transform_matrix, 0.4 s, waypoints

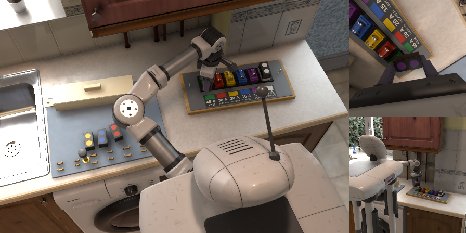R 695 -157 118, 0 -1 -100, -82 58 0, 62. Base. Camera -58 200 1252, 49 -14 -86, -30 -95 -1
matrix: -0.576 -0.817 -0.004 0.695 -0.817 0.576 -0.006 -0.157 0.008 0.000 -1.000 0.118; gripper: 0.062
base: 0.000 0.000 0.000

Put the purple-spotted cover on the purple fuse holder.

matrix: -0.230 -0.973 -0.003 0.715 -0.973 0.230 -0.010 -0.301 0.011 0.000 -1.000 0.117; gripper: 0.056
